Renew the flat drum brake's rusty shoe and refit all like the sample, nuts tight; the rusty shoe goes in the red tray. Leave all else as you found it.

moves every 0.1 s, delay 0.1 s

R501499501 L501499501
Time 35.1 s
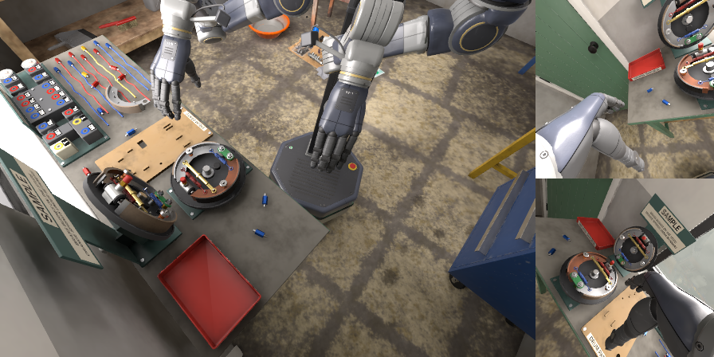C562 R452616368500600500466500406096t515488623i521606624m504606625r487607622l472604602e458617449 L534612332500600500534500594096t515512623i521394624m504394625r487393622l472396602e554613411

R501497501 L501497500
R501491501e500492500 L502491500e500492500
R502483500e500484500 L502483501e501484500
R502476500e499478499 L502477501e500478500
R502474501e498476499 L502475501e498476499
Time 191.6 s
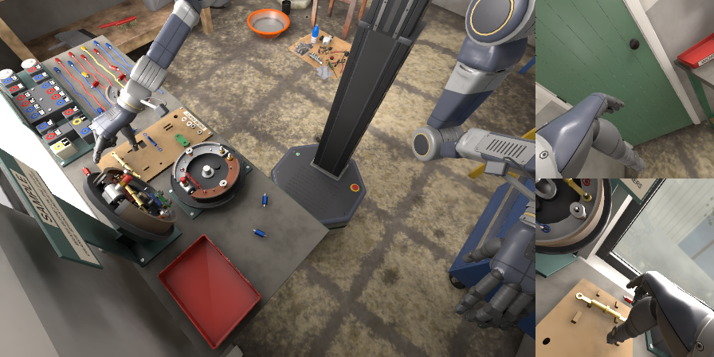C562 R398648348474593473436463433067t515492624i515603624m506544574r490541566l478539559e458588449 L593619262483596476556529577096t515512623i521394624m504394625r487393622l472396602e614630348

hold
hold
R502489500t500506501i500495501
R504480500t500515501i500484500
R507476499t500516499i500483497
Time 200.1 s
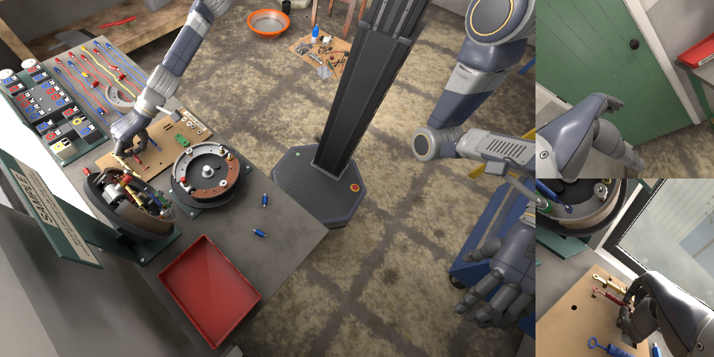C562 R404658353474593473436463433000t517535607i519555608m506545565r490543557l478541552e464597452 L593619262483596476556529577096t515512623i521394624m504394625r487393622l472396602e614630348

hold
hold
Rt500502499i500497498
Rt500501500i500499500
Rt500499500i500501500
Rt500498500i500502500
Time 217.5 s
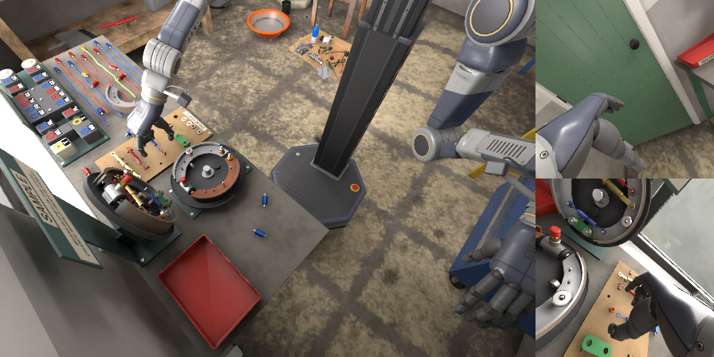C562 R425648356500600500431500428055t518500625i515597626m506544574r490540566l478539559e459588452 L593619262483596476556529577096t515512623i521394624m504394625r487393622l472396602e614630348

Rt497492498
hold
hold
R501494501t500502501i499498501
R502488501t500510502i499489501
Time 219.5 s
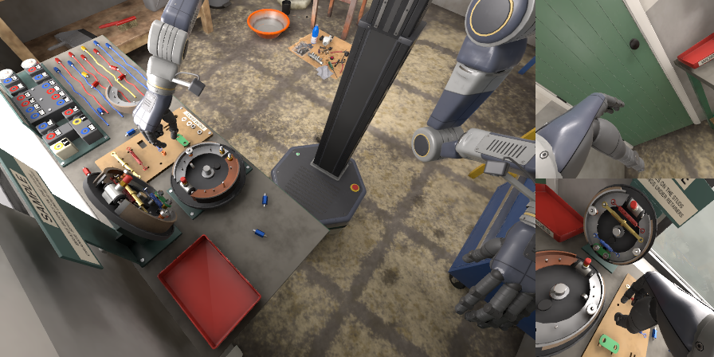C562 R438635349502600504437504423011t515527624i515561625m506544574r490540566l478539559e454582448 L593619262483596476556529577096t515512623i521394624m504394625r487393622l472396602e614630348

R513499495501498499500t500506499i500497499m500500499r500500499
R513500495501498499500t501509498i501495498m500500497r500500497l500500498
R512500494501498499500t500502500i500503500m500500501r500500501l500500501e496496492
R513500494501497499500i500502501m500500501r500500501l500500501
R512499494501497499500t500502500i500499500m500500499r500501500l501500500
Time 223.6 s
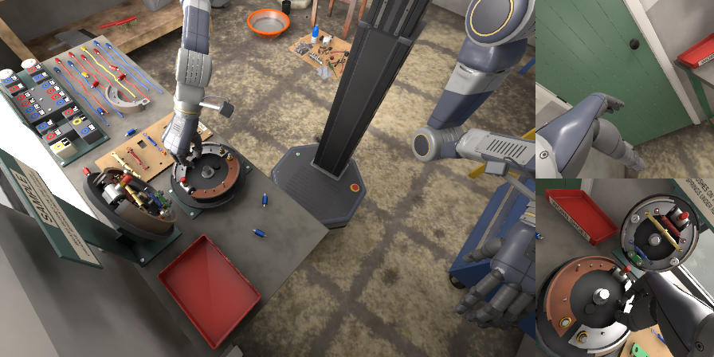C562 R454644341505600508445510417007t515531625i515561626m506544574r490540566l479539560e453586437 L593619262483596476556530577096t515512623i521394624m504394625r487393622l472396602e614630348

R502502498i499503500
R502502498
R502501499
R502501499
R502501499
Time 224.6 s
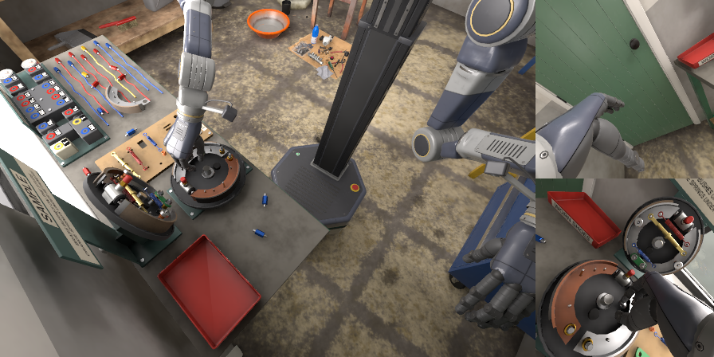C562 R456644339505600508445509417007t515531625i515563625m506544575r490540566l479539560e453587435 L593619262483596476556529577096t515512623i521394624m504394625r487393622l472396602e614630348

R501500501
hold
R501499501
R500498501i500501500
R500496500499500501500
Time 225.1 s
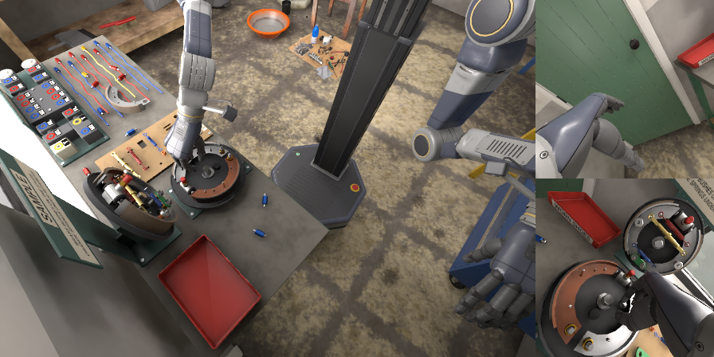C562 R456644339505600508445510417008t515531625i515564626m506544575r490540566l479539560e453587435 L593619262483596476556529577096t515512623i521394624m504394625r487393622l472396602e614630348

R499495500497500502500i500499500
R499496500495499503500
R499498501492498505500i500499500
R498499501490497506500
R497500501489497507500e510510518
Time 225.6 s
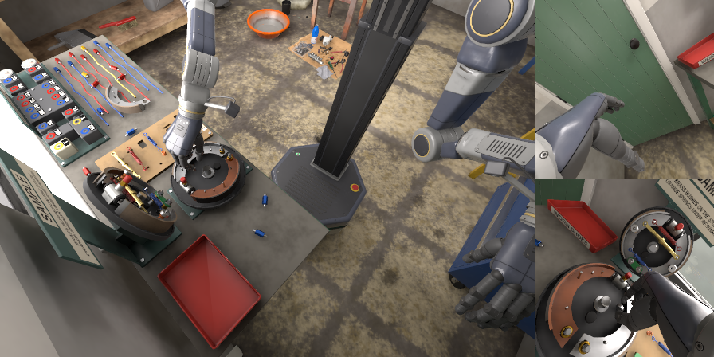C562 R455643338499600499447499415007t515531625i515563626m506544574r490540566l479539560e455588438 L593619262483596476556529577096t515512623i521394624m504394625r487393622l472396602e614630348

R498500500490497506500
R499500500492498505500
R499500500494499504500
R500500501496499502500
hold
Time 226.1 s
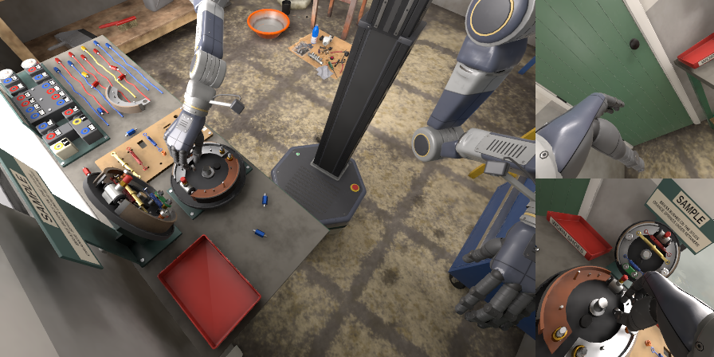C562 R453643337491598483451481415007t515531625i515563626m506544574r490540566l479539560e460594447 L593619262483596476556529577096t515512623i521394624m504394625r487393622l472396602e614630348

hold
hold
R500499500
R500499500500500501500
hold
hold
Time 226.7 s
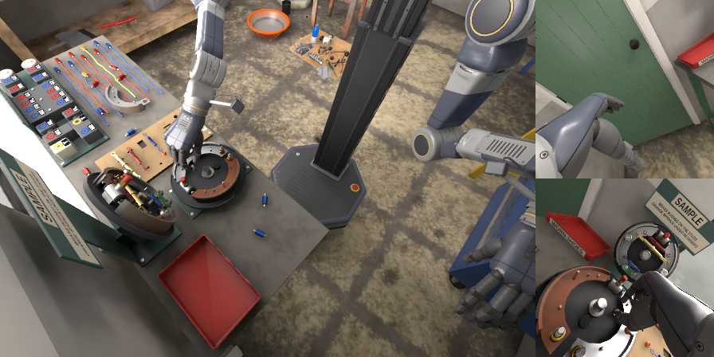C562 R453643337490598483452480415007t515531625i515563626m506544574r490540566l479539560e460594447 L593619262483596476556529577096t515512623i521394624m504394625r487393622l472396602e614630348

hold
R500500503503501498500
R501499505506502496500
R501498506509502494500
R501498506510502494500
R500499505510502494500
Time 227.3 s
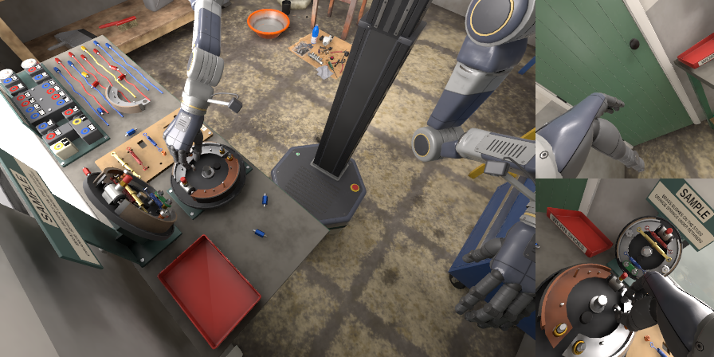C562 R453643339495599491449490415007t515531625i515563626m506544574r490540566l479539560e458591445 L593619262483596476556529577096t515512623i521394624m504394625r487393622l472396602e614630348

R501500504508502495500e490486488
R501500503505501497500
R501501503503500498500
R501502502
R501503502
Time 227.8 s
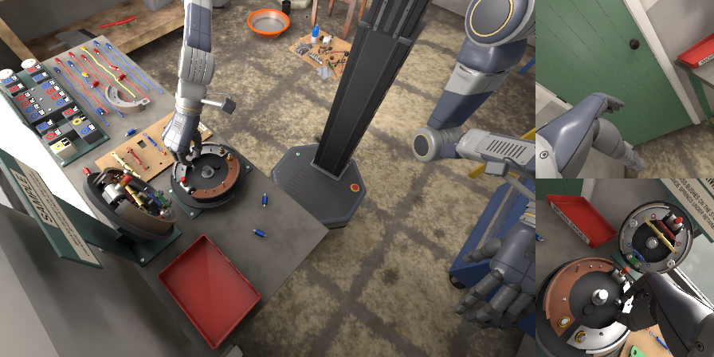C562 R454643341503600504447505416007t515531625i515563626m506544574r490540566l479539560e454585440 L593619262483596476556529577096t515512623i521394624m504394625r487393622l472396602e614630348

R501503501
R500502501
R501501500
hold
R502501499
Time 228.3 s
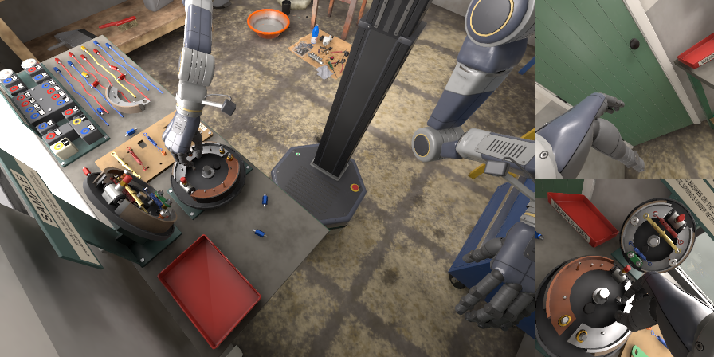C562 R454644342503600504447505416007t515531625i515562625m506544574r490540566l479539560e454586440 L593619262483596476556530577096t515512623i521394624m504394625r487393622l472396602e614630348

R503501498
R504501497
R504501497
R504501497
R504501498
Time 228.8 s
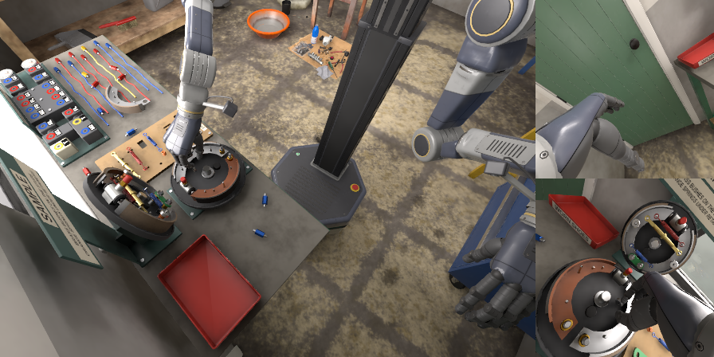C562 R455644340503600504447504416007t515531625i515561625m506544574r490540566l479539560e454586439 L593619262483596476556529577096t515512623i521394624m504394625r487393622l472396602e614630348

R503502498i500502501
R503502498
R503501498
R503501499i499501500
R503502499
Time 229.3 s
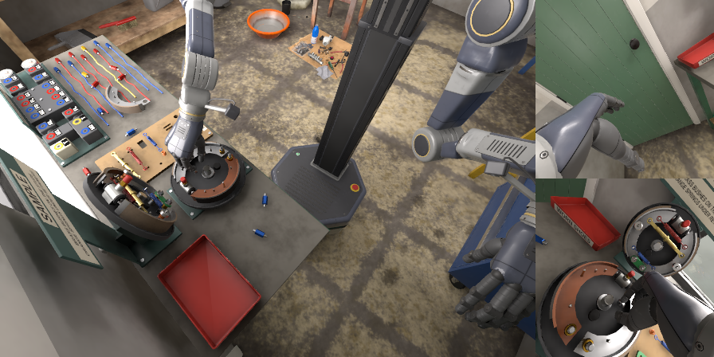C562 R456644338503600504447505416007t515531625i516562626m506544574r490540566l479539560e454587437 L593619262483596476556529577096t515512623i521394624m504394625r487393622l472396602e614630348

R502501499
R502501499
hold
hold
hold
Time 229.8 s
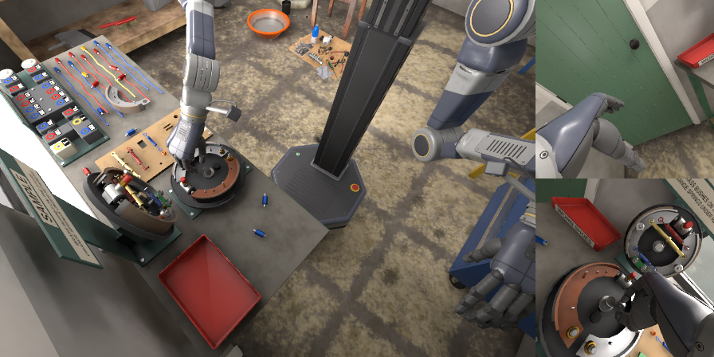C562 R457645338503600504447505416008t515531625i515563626m506544574r490540566l479539560e454587436 L593619262483596476556529577096t515512623i521394624m504394625r487393622l472396602e614630348

R501498501
R501497501
R499496500499501501500i500499500
R498495500498502502500
R498496499496503503500
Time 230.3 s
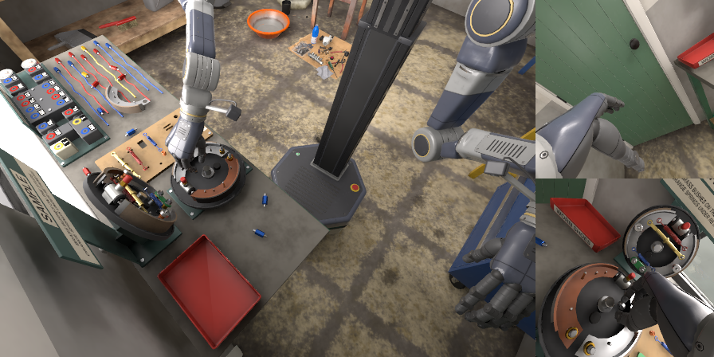C562 R456644337502600503446504416007t515531625i515563626m506544574r490540566l479539560e454587436 L593619262483596476556529577096t515512623i521394624m504394625r487393622l472396602e614630348

R497498499494503504500
R497500499493504505500
R498501499494504505500
R498500500495502503500
R498499500496501502500
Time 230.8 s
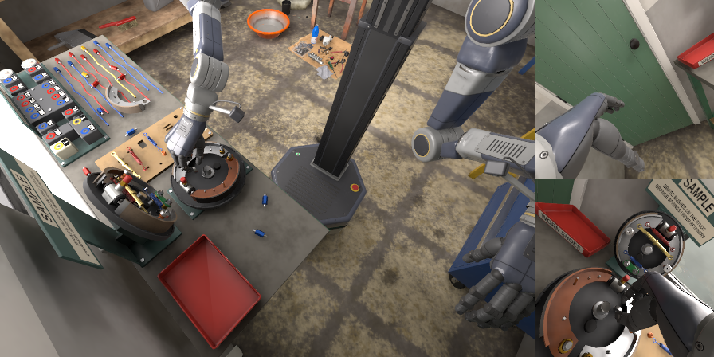C562 R455643336494600493441491420007t515531625i515562626m506544574r490540566l479539560e457592439 L593619262483596476556529577096t515512623i521394624m504394625r487393622l472396602e614630348

Re500499500
R501500500
hold
hold
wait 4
R501500501501501504500
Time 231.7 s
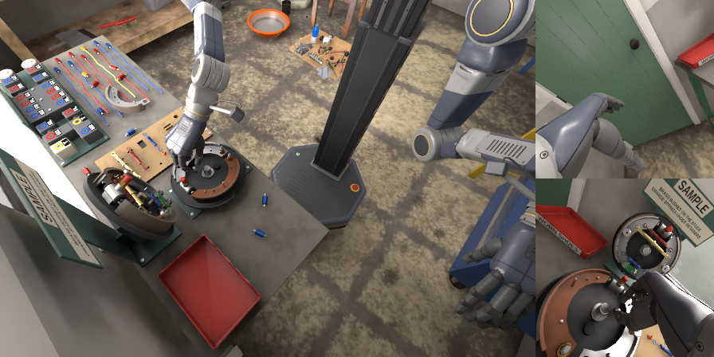C562 R454643336493599490441488420007t515531625i515562626m506544574r490540566l479539560e457592440 L593619262483596476556529577096t515512623i521394624m504394625r487393622l472396602e614630348

R502501502502502508500
R503501501503502509500
R502501501503501510500
R502501501503501509500
R502501501502501507500
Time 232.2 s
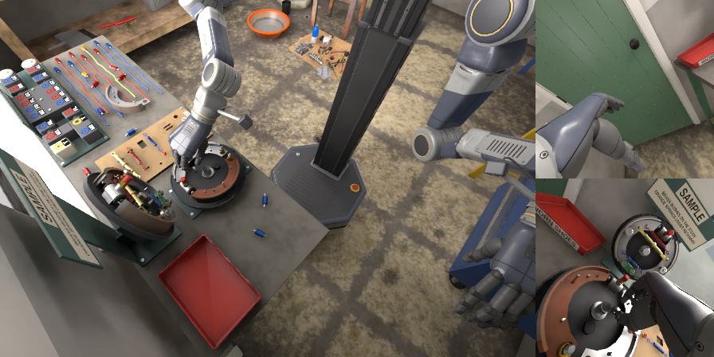C562 R454644336480598494441483421007t515531625i515562626m506544574r490540566l479539560e458595437 L593619262483596476556529577096t515512623i521394624m504394625r487393622l472396602e614630348

R501501501502501505500
R501502501501501503500
R501503501
R501504501
R500505501
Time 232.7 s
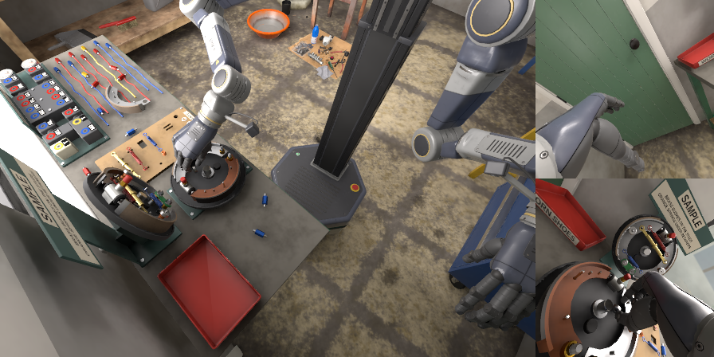C562 R454645336472596497441480422007t515531625i515562626m506544574r490540566l479539560e458596434 L593619262483596476556529577096t515512623i521394624m504394625r487393622l472396602e614630348

R500505501
R500504500
R501504500
hold
hold
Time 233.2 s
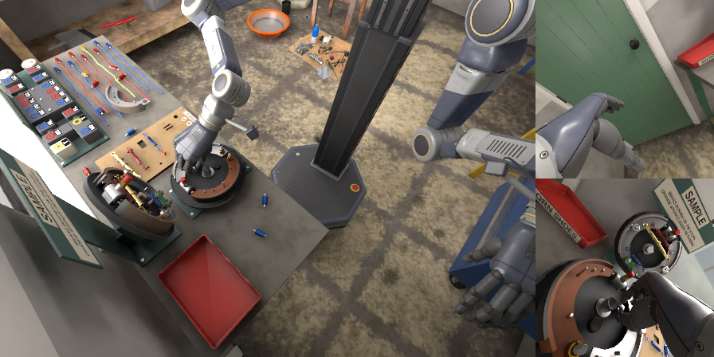C562 R454648336472596497441481422007t515531625i515562626m506544574r490540566l479539560e459597434 L593619262483596476556529577096t515512623i521394624m504394625r487393622l472396602e614630348

R500500501
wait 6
R500500501t499500499
hold
hold
hold
R500499501t500500501
Rt501502501i501494500
Rt501504501
R501500501t501505500i501493500
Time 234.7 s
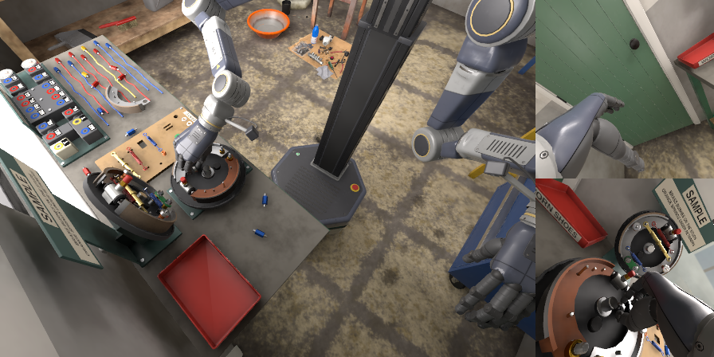C562 R454648337472596497441481422005t515532625i516560626m506544574r490540566l479539560e459597434 L593619262483596476556529577096t515512623i521394624m504394625r487393622l472396602e614630348

Rt500506500i501493500
Rt500506499i501494499
Rt500504499
Rt501507497i501492497m500500498r500500498l500500498
Rt502511496i502489496m500500497r500500497
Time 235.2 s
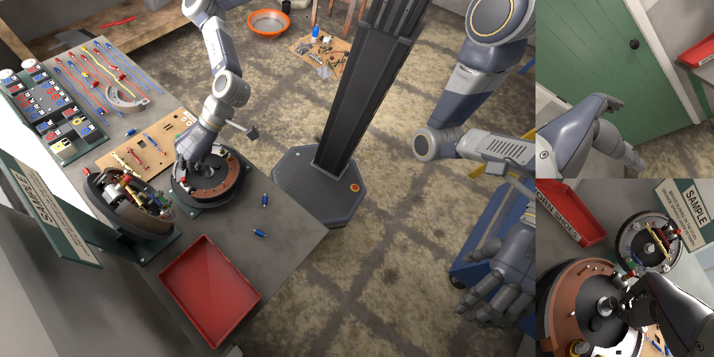C562 R454648337472596497441481422000t514536625i517555626m506544574r490540566l479539560e459598434 L593619262483596476556529577096t515512623i521394624m504394625r487393622l472396602e614630348

Ri501490496m500500497l501500497
Rt502508498i501493498m500500497r500500497
R501498500t501505499i500496499m500500497r500500497l501501498
R501495500m500500497l500500498e496495498
R500491501t502505499m500500497r500501498l500501498
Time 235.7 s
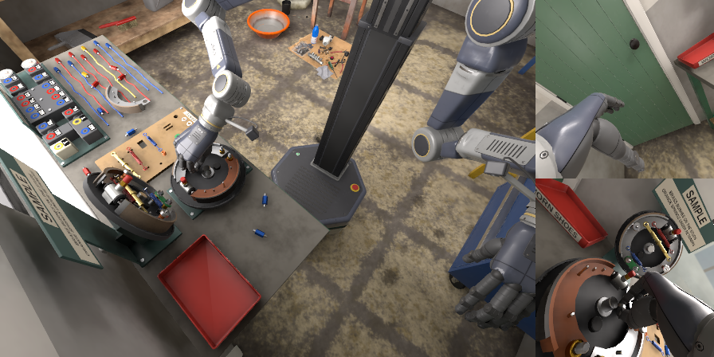C562 R454648336472596497441481422000t515536624i516554626m506544570r490540561l479540556e459598434 L593619262483596476556529577096t515512623i521394624m504394625r487393622l472396602e614630348

R500489501
R501488501
R501486501
R500485501
R498484502498500500500
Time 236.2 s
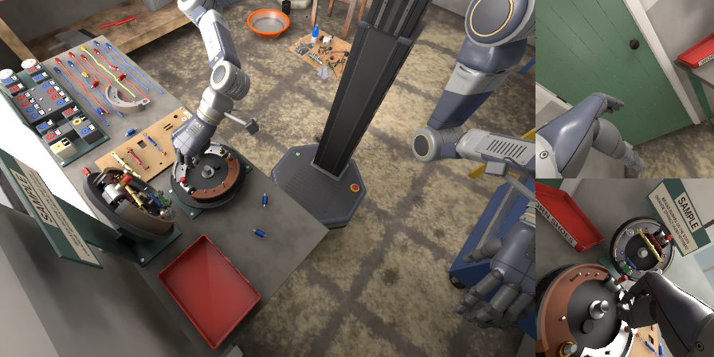C562 R454641337472596497441480422000t515536625i516554626m506544567r491541560l479541554e457595434 L593619262483596476556529577096t515512623i521394624m504394625r487393622l472396602e614630348

R496485504496501499500
R495489506491502499500
R493494507488503498500
R494497507488503497500e511508522
R495499506490503498500e510507518
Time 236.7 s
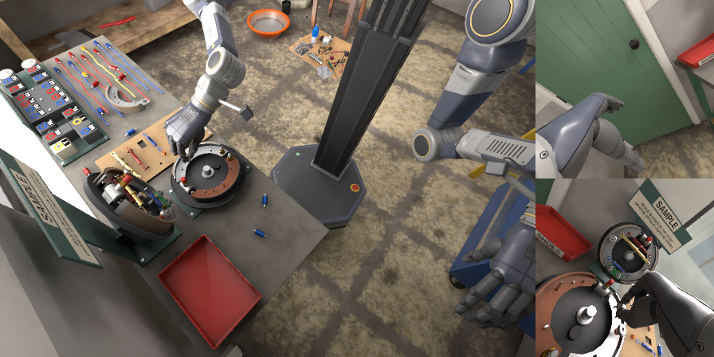C562 R451636338475596484437472427000t515536625i516554626m506544567r491541560l479541554e459596441 L593619262483596476556529577096t515512623i521394624m504394625r487393622l472396602e614630348

R496500504492502499500
R497500503495501499500
hold
R500499501499501500500
hold
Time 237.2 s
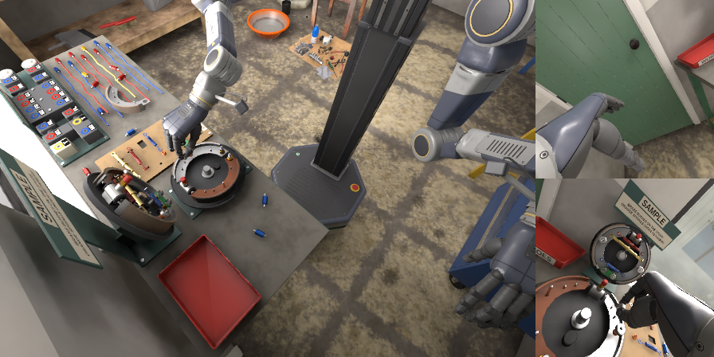C562 R449636339476594476435466432000t515536625i516554626m506544567r491541560l479541554e463598448 L593619262483596476556529577096t515512623i521394624m504394625r487393622l472396602e614630348

R501500501500500500500
hold
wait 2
R491499506498500502500
R480499512496500504500
R471500517495500505500
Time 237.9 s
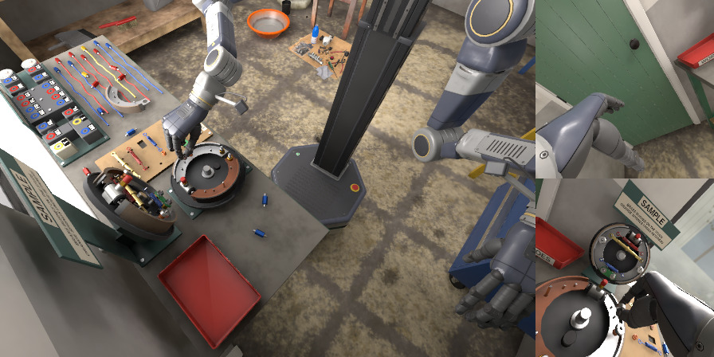C562 R448636340475593474435464433000t515536625i516554626m506544567r491541560l479541554e464599450 L593619261483596476556529577096t515512623i521394624m504394625r487393622l472396602e614630348

R467503520494500506500e513497526
R467512520494500506500
R470523518494500505500
R482530511496500503500t501506498i501494498
R494531504t501507498i501493498
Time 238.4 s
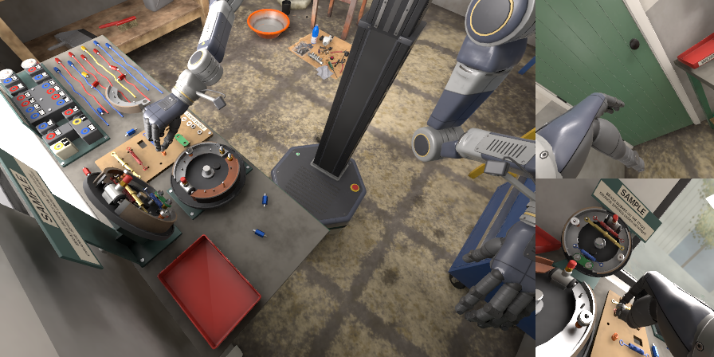C562 R430641349466587465439451437000t515536625i516554626m506544567r491541560l479541554e473601462 L593619262483596476556530577096t515512623i521394624m504394625r487393622l472396602e614630348

R500525500i501492497m500500499r499501499l500500499
R501518501
R501511501r499501498
R501506501t502508498i501494498m500500499
R500505501
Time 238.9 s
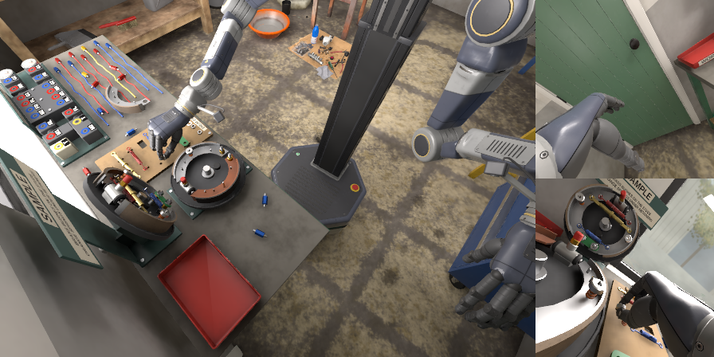C562 R429653350466587464440450438000t515536625i516553626m506544566r490542559l478541553e482610460 L593619262483596476556529577096t515512623i521394624m504394625r487393622l472396602e614630348

R501504500
R501502500
hold
hold
Rt501505498i501494498
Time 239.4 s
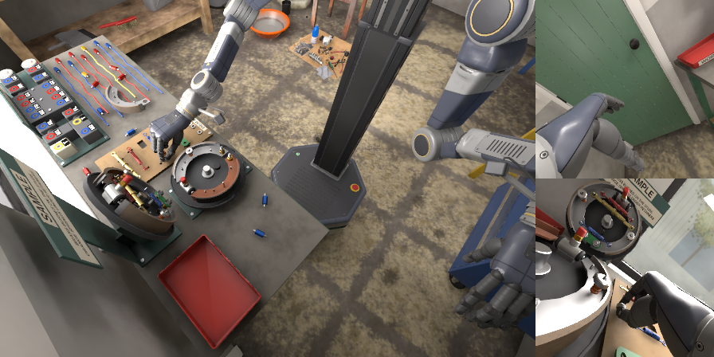C562 R429655350466587464440450438000t515537624i516554626m506544566r490542558l478541553e483611460 L593619262483596476556529577096t515512623i521394624m504394625r487393622l472396602e614630348

R501499501t500502499i500498499
R501498501t500499500i500501500
R501497502t500498500i500502500
R502497502t500497500i499503500
R503498502t500496500i499504500
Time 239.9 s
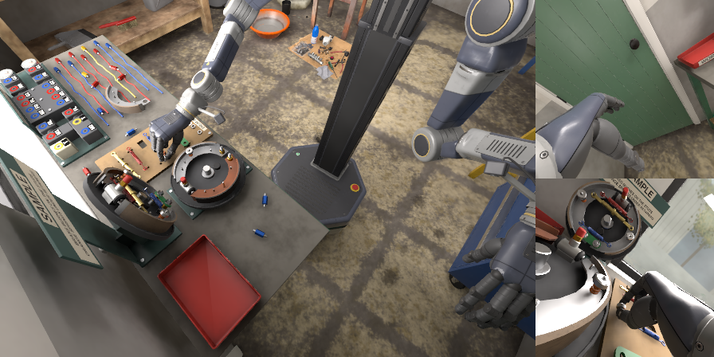C562 R429655350466587464440450438000t515536624i516556626m506544566r490542558l478541553e483611460 L593619262483596476556529577096t515512623i521394624m504394625r487393622l472396602e614630348

R503498502t500491500i499511500m500500502r500500502l500499502
R503498503t500493500r500500504l501498503
R503499503t500496500i499507500m500498505l501498503
R503499503r500500503l501499503
R503499503t500499500m500499504r500500502
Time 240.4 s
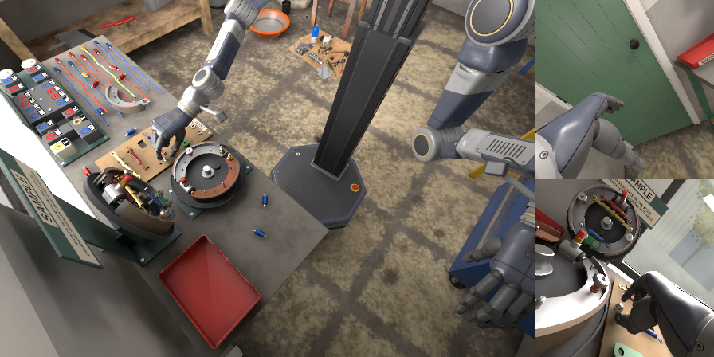C562 R430654351465587464440450438012t515528624i515566626m506543568r490541562l479539556e484611462 L593619262483596476556529577096t515512623i521394624m504394625r487393622l472396602e614630348

R502497502r500500502l500500502e496495502
R501492501m500500502r500500502e492492502
R501488501501500500500m500501502l500500501
R500488501503500497500r500499501l500501501
R500490500505500495500r500499501
